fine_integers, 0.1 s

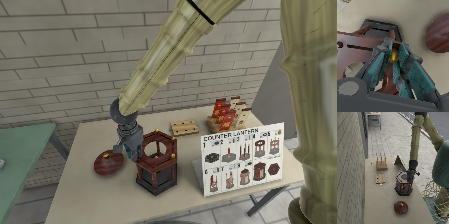R 492 114 236, 1 1 -100, 67 75 1, 14. Base. Head -3 40. Camera 135 -5 760, 76 -4 -65, -5 -100 0
49247,11376,23558,11193,29320,111,1388,0,0,0,-525,7034

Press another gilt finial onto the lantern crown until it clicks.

49248,11372,23534,11196,29322,53,22,19,5,-2,-521,7035
